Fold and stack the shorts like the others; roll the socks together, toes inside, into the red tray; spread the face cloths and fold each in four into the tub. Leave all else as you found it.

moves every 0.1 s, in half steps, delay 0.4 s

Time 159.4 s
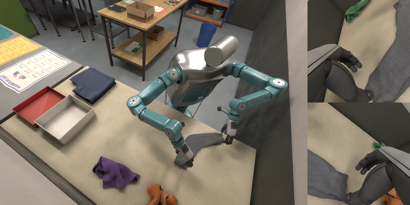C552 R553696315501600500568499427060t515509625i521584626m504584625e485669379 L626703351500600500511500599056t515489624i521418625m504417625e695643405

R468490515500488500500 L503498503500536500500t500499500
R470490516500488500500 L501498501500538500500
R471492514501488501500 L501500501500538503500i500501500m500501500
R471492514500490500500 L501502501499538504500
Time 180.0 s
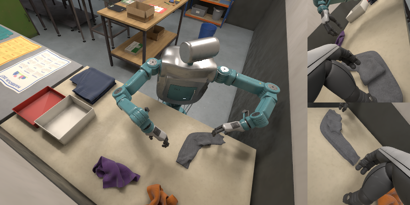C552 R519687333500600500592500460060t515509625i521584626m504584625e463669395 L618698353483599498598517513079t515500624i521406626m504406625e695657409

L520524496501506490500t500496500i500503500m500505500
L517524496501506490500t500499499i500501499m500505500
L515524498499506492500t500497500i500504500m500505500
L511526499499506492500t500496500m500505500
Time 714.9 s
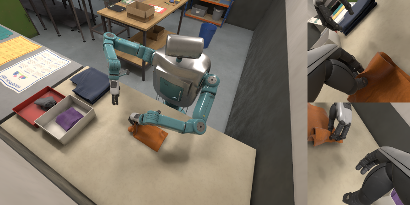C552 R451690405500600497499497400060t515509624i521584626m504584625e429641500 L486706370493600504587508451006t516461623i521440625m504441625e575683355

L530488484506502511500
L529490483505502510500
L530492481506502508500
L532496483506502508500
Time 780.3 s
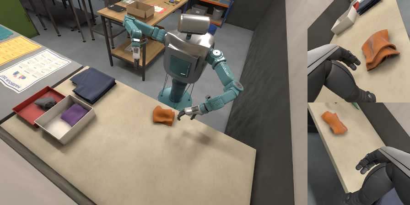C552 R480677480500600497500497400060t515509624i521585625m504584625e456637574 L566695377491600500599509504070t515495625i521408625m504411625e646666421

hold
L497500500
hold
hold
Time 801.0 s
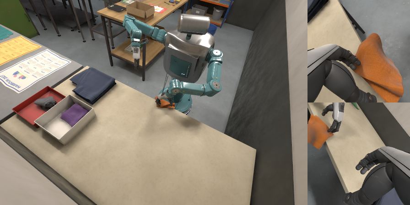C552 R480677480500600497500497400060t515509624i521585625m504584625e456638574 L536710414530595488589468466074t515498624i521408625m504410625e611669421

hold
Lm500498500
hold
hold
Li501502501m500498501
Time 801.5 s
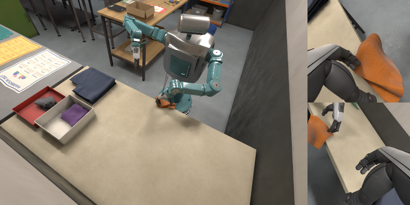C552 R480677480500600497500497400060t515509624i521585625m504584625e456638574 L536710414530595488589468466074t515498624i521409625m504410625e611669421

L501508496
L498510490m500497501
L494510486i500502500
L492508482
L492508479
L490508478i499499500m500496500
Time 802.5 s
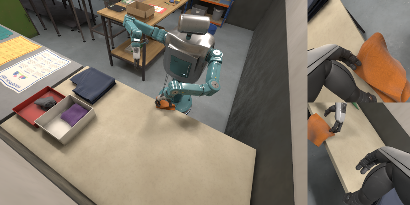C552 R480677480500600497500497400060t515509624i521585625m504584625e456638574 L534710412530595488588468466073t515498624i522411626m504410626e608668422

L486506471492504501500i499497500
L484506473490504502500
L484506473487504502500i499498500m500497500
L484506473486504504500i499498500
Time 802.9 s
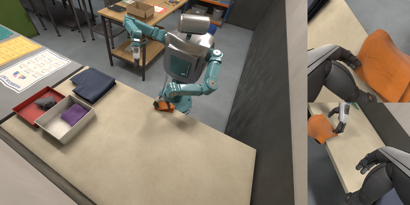C552 R480677480500600497500497400060t515509624i521585625m504584625e456638574 L531710406529595486588468465074t515498624i521410625m504409625e603667423

L484504473486506504500m500498500
L483504471486506504500
L483504471486506504500m500499500
L484504473488504505500
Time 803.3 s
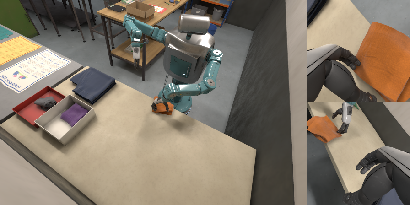C552 R480677480500600497500497400060t515509624i521585625m504584625e456638574 L528710401526594480588468465075t515498624i521409625m504408625e600666424

L486504474489504503500i500499500
L486502474489504503500m500500499
L486502474489506503500i501499500
L484502475489504503500m500501500
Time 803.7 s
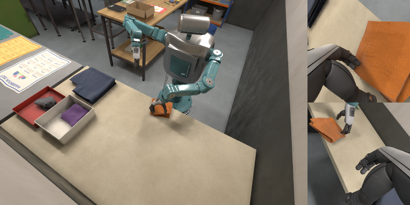C552 R480677480500600497500497400060t515509624i521585625m504584625e456638574 L524709396522593470588468464075t515498624i520408625m504407625e598665425

L486502477490504502500
L486500477493504502500
L487500478496502502500
L489502479496500502500
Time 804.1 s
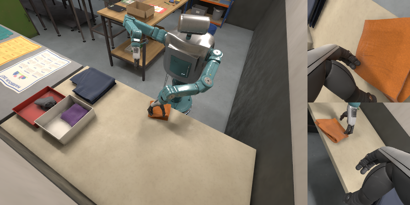C552 R480677480500600497500497400060t515509624i521585625m504584625e456638574 L520709390517591462587469463075t515498624i521408625m504408625e595664427

L489502482496502502500
L491500484i500500501
L492502488
L495502493
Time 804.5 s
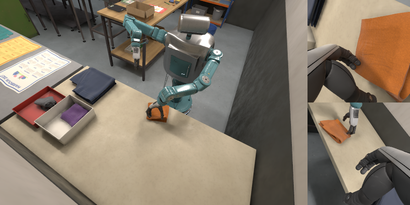C552 R480677480500600497500497400060t515509624i521585625m504584625e456638574 L518709385514590459587469462075t515498624i521408625m504408625e590663429

hold
hold
L499496499500498500500t500499500i500498499m500501500
L500490500504494501500t500498500i500501499m500502500
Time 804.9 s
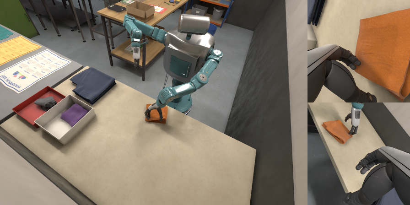C552 R480677480500600497500497400060t515509624i521585625m504584625e456638574 L516709382513589457587469462075t515498624i521409626m504408625e586661431

L501480501510490504500i500502499
L502474504515486508500t500494500i500501500m500502500
L502480507518480510500t500498500i500502500m500502500
L503492511521478513500t500494500i500504500m500502500
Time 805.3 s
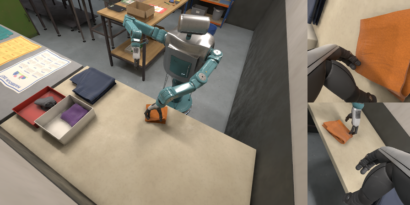C552 R480677480500600497500497400060t515509624i521585625m504584625e456638574 L516708382514590459588470463074t515498624i521408626m504409625e586660432

L505500515522476514500t499500500i500502500m500502500
L507504519521476513500t500496500i500502500
L506506524521478513500t500490500i500505500m500504500
L506510524522478514500t500499500i500503500m500503500
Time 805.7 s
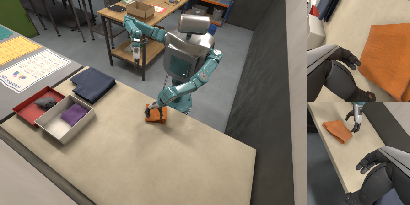C552 R480677480500600497500497400060t515509624i521585625m504584625e456638574 L516704384511595472594480472067t516494624i521411625m504411625e588660430

L504512517522478514500t500498500i500503500m500502500
L505514510519478512500t500504500i500499500
L502524507512484508500t500503500
L502532504507490504500
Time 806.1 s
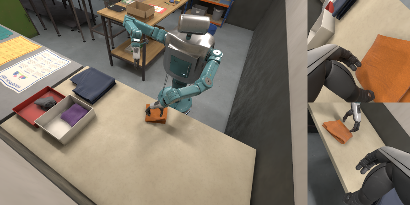C552 R480677480500600497500497400060t515509624i521585625m504584625e456638574 L517705389506599486598492484058t515488624i521415625m504414625e595664427

L501528501
L500518500501498501500
hold
hold
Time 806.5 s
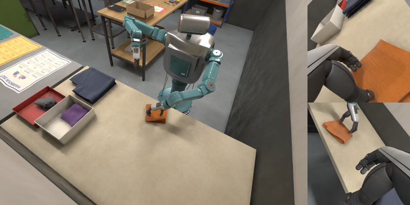C552 R480677480500600497500497400060t515509624i521585625m504584625e456638574 L517709391500600498600500498060t515490624i521415625m504415625e602670425

L500504500
hold
hold
L500506500
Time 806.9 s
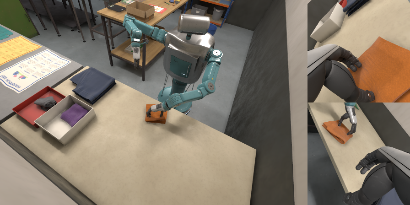C552 R480677480500600497500497400060t515509624i521585625m504584625e456638574 L517712392499600500600501499061t515491624i521415625m504415625e602673425

L500508500
L500510500
hold
L500508500
hold
L499508504501506499500i500501500m500500501
L499508507501512499500
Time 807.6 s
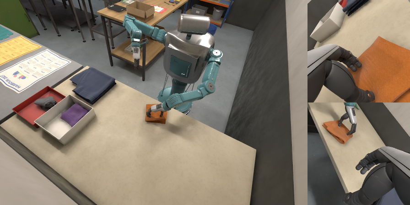C552 R480677480500600497500497400060t515509624i521585625m504584625e456638574 L517713392499600500600501499061t515491624i521415625m504415625e602673425

L499508513501514499500t501500500
L500508516500516500500
L498508517500518500500i500500501
L498508517501520499500
L498508517501522499500t502499500i500499500
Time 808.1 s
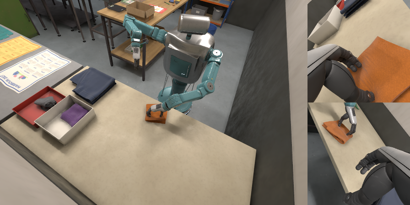C552 R480677480500600497500497400060t515509624i521585625m504584625e456638574 L517713393499600500600501493061t514492624i521416625m504416626e601673425

L498508517501522499500m501498500
L498508520501522499500
L498508520501522499500
L497508519500522500500m500498500
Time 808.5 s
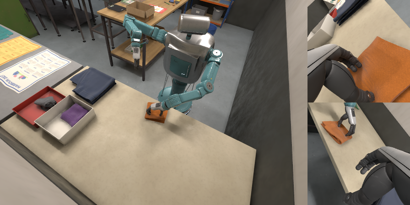C552 R480677480500600497500497400060t515509624i521585625m504584625e456638574 L517713395499600500598501481061t514492624i521416626m504416626e600673426

L498508517500522500500t502499501i501500500
L500508516500520497500
L500508516500518497500
L498508514501516499500
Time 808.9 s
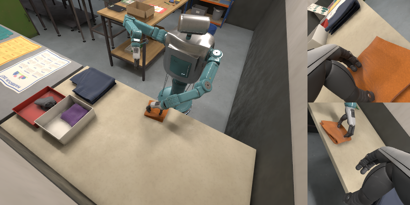C552 R480677480500600497500497400060t515509624i521585625m504584625e456638574 L516713399499600500594501466061t515492624i521415625m505416625e597672427

L498508511501514499500
L499508507t501498500i500502500m500501500
Lt500493500i500506500m500503500
Lt500488499i499509500m500504500
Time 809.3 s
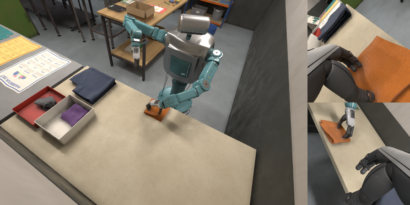C552 R480677480500600497500497400060t515509624i521585625m504584625e456638574 L516713402499600500589500454061t515492625i521415625m504415625e594671428

Lm500504500
Lt500492499m500504500
Li500505500m500505500
Lt500498500
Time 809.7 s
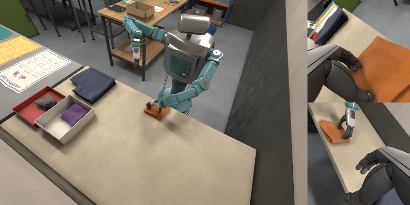C552 R480677480500600497500497400060t515509624i521585625m504584625e456638574 L516713403500600500587500450058t515490625i521418625m504417625e592670429

hold
Lm500502500
Lt500499500m500502500
B494500500
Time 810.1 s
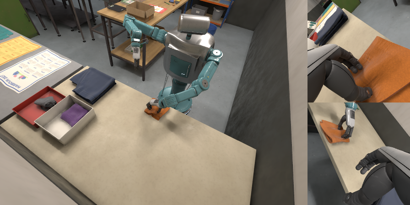C552 R480677480500600497500497400060t515509624i521585625m504584625e456638574 L516713403500600500587500450045t515483624i521423626m504422625e592670429

B481500500
Lt501499500 B468500500
B465500500
Lm500501501 B474500500
hold
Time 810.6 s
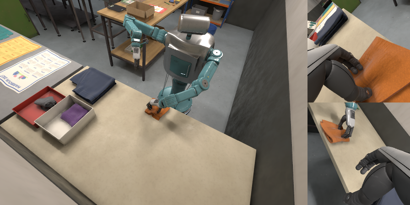C552 R481677482500600497500497400060t515509624i521585625m504584625e458638577 L517713405499600500587501450043t513483624i521425625m504424625e594670432

hold
hold
hold
L501508499500500500500
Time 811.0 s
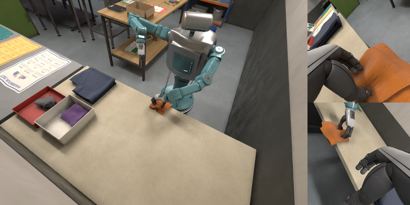C552 R488676493500600497500497400060t515509624i521585625m504584625e464638586 L524713416499600500587500450042t514483624i521426625m504425625e600670441

hold
hold
L500500500500500500500
hold
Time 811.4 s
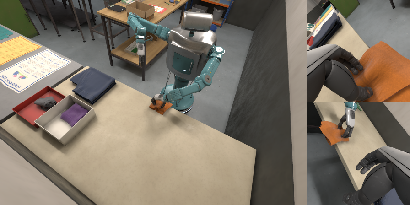C552 R487677492500600497500497400060t515509624i521585625m504584625e463638586 L523713415500600500587501450042t516483624i521426625m504426625e600670441

hold
hold
hold
hold
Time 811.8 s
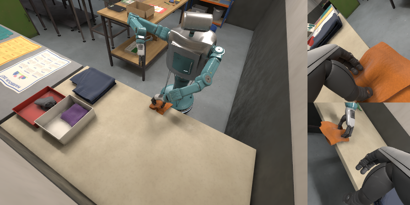C552 R487677492500600497500497400060t515509624i521585625m504584625e463638586 L523712415499600500587501450042t516483624i521426625m504426625e600670441

R507502495
R516506488497502500500
R531510477494506500500 Lt500501500i500497500m500496500
R543514469492508501500 Li500496500
R557518460490510502500 Lt500506500i500491500m500491500
R562522454487510502500t500499500m500501500 L499506499t500502500i500496500m500496500
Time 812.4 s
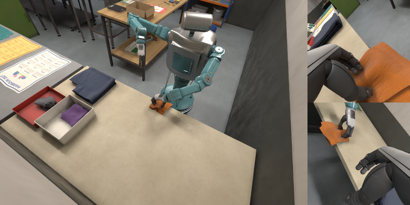C552 R488677491500600497500497400060t515509624i521585625m504584625e463637585 L523712415499600500587501450042t515483624i521426625m504426625e600670441

R565524451485510502500e510472423 Lt500508500i500491500m500491500
R567526452486512501500i500501500 L501504499t500505500i500496500m500496500
R567526452486512501500 Lt499511500i500490500m500490500
R565528451485512502500t500499500 Lt499506500i501495500m500495500
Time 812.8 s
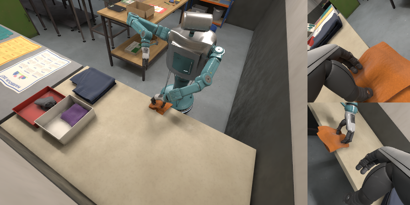C552 R498680484498600491494491401060t515509624i521585625m504584625e463634578 L523712415499600501587501450050t515486624i521420625m504420625e600670441

R564528452483514501500 Lt500510500i501491499m500491500
R564530452483516501500i500501500m500501500e536508390 Lt500509500m500492500
R562536451482516503500e546516388 Lt500509499
R559540451479518503500e554528388 Lt500506499
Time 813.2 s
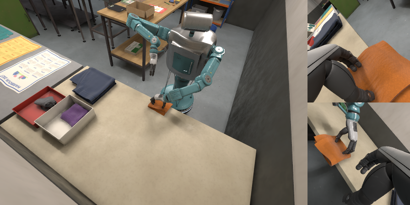C552 R514686472495598479485479403062t515509624i521585626m504585625e466630554 L523712415499600500587501450065t515493624i521412626m504413625e600670441

R555546453476518506500 Lt500496500i499505501m500501500
R551550454474516509500 L500504500t501486500i499511501m500505500
R550552456474514511500 Lt501478500i499516501m500508500
R546554458474514511500e580560419 Lt501480499i500514500m500508500
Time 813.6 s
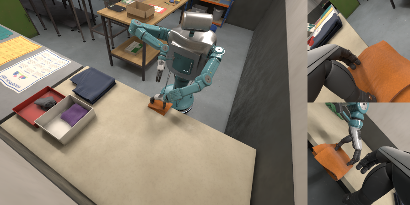C552 R525692462491595469476468408063t515508624i521586626m504586625e473631536 L523712415499600500587501450076t515498624i522407625m504407625e600670441

R539556459474516511500e582562431 Lt500488499m500507500
R532556464474516511500 Li500507499m500507500
R522552472478512510500e556576467 Lt500498500m500507500
R513546479479510508500e537576482 Lt499500500
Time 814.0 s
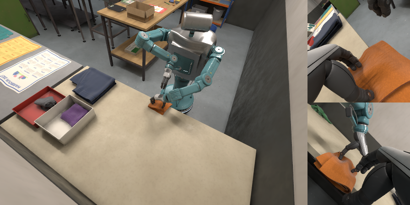C552 R536703452480587454468450420063t515508624i521586626m504586625e487643514 L523712415499600500587501450055t516485624i521417626m504413625e600671441

R505532488485508505500e522560493 Lt500501500m500504500
R502520494492504503500e511540499
R500508497496502502500
R499504499 Lt500501500
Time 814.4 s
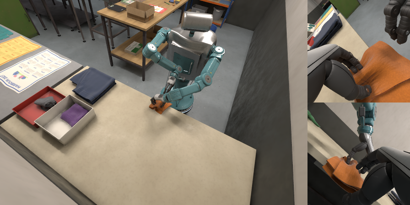C552 R542714444467574441465433435063t515508624i521586626m504586625e504661502 L523712415499600501587501450041t516479624i521424625m504422625e600670441

hold
hold
Lt500501500
Li500500501
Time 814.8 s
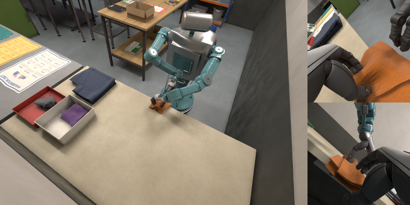C552 R542717443465571439464429439063t515508624i521586626m504586625e505666502 L523712415499600501587501450041t516480624i521425625m504423625e600670441

R499502499
hold
Lt500501501
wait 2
Li500501499
R497502495499500501500t500497500i500502500m500502500 Lm500502500
R491506484497500503500e493518507
R486510474496500504500t500495500i500504500m500504500e489532512 Li500501500
R481514470492500506500e489538512
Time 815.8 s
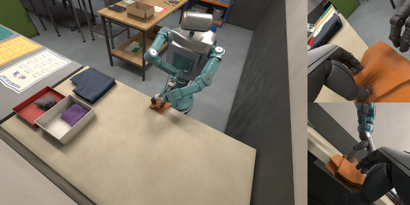C552 R542717443465571439464429439063t515508624i521586626m504586625e505666502 L523712415499600501587501450042t515481624i521425626m504423625e600670441

R480514469489500506500t500496500i500504500m500504500e492538512
R478512467486500506500e494536513 Lt500499500
R478506467486500506500e495534512
R480506466488498508500e495532512
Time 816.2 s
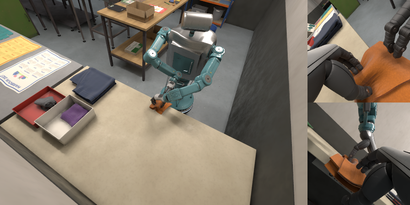C552 R539718439463569437466427441070t515504624i521589626m504589625e504670503 L523712415499600500587501450041t515481625i521426625m504424625e600670441

R478502467488500508500m500501500e498530511
R480498471488500508500e499528513
R484492475490500505500t500501500i500499500m499500500e497522513
R488484481e491516510
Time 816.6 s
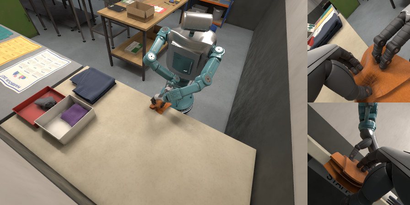C552 R534720431459559431470420448075t515502624i521592626m504592625e503679506 L523712415499600501587501450041t515481624i521426625m504424625e600671441

R491478486i500501500m500499500e488506508
R495478493t500506500i500497500m501497500
R498478496t500516500i500490500m501495500
R500480497t501525499i499484500m500492500
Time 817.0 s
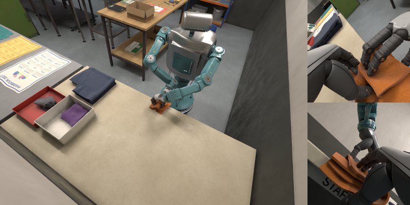C552 R531719426457553427473415454075t515502624i521592626m504592625e503683508 L523712415499600500587501450041t515481624i521426625m504424625e600670441

R500484500t501524497i499484499m500490499
R500488503t501519497i500486499m500488499
R499490501t501512497i500491498m500489499
R500494500t500506499i500496499
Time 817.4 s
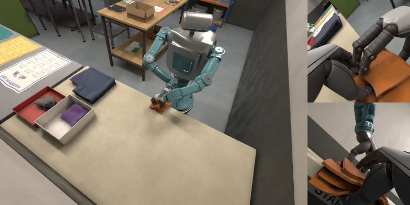C552 R530714425457553427473415454061t515511625i521586626m504588625e500683509 L523712415499600500587501450041t515481624i521426625m504424625e600670441

R503500503t500499500i500499500
R504502504t499493502i500503501m500501501
R502506504t499491502i500504501
R502506504t499492502
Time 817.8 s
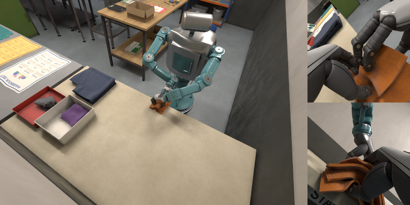C552 R530712425457553427473415454027t516530622i521570624m504574624e500682509 L523712415499600501587501450041t515481624i521426625m504424625e600670441

R502506504t500499500i500501500
R503506503t501508499i500496500m500498500
R501506501t501516497i500491499m500496499
R500506503t502522494i500486497m500493498
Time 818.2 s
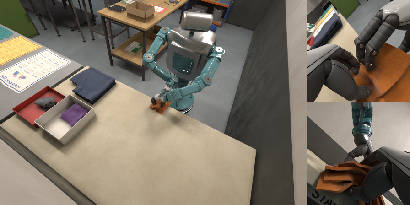C552 R531712426457553427473415454035t515523624i521573625m504574625e500682509 L523712415499600501587501450041t515481624i521426625m504424625e600670441

R502506504t501520494i500486496m500492498
R503508503t501516495i500488497m500493499
R503508503
R502508504i500488497m500495499
